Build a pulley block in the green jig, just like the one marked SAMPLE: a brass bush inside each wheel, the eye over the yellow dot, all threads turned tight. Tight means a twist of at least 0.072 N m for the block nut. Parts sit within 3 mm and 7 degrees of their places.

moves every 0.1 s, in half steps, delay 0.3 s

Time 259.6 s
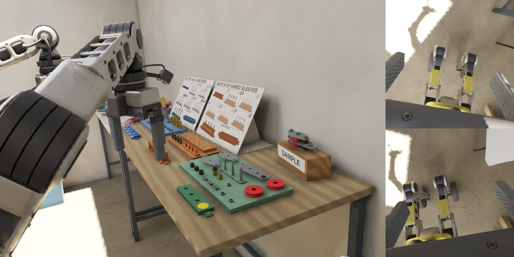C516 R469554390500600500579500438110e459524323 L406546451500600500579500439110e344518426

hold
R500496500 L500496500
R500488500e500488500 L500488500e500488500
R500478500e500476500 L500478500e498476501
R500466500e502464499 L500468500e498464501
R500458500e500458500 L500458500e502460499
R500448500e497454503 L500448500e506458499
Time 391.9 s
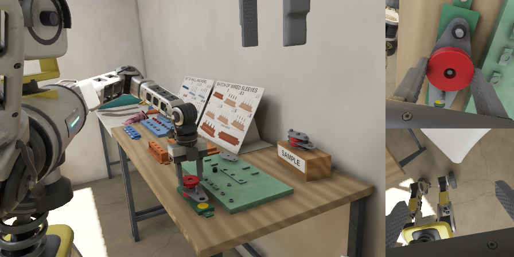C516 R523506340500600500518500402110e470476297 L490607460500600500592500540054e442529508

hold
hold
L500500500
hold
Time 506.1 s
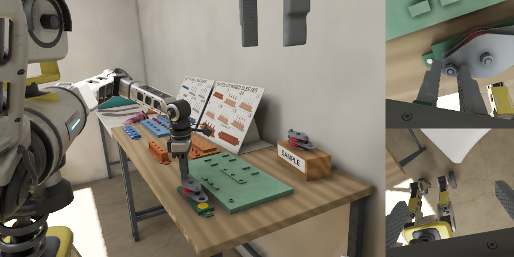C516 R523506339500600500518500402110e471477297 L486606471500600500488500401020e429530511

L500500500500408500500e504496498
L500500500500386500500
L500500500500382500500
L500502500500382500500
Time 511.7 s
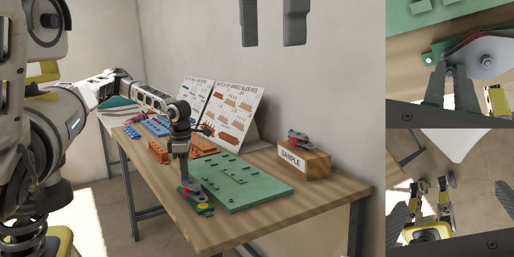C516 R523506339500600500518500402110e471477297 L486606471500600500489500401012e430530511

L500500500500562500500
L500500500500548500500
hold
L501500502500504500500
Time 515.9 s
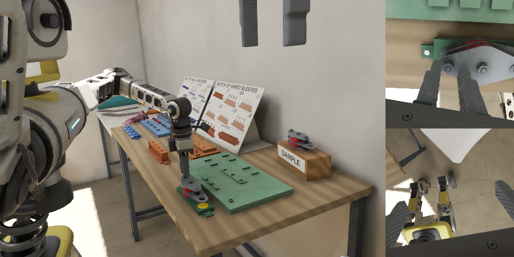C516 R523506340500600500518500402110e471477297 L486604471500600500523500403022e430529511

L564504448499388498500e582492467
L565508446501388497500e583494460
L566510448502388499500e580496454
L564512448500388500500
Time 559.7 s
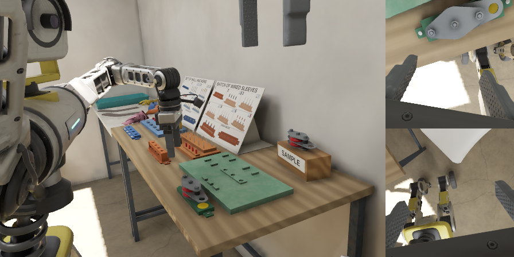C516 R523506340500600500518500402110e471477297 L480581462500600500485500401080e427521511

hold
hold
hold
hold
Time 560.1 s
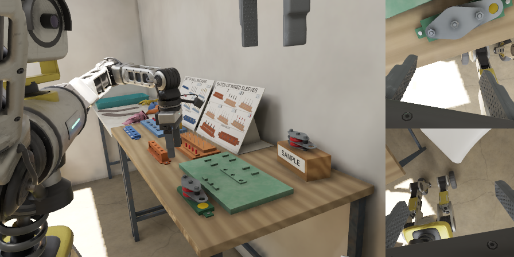C516 R523506340500600500518500402110e471477297 L480581462500600500485500401080e427521511

hold
hold
hold
hold
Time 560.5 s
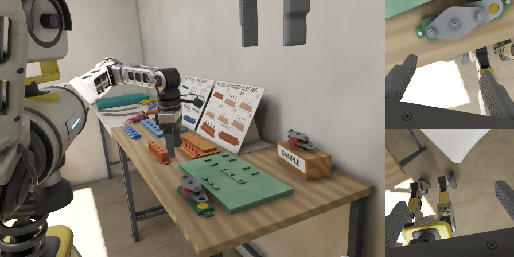C516 R523506340500600500518500402110e471477297 L480581462500600500485500401080e427521511

done
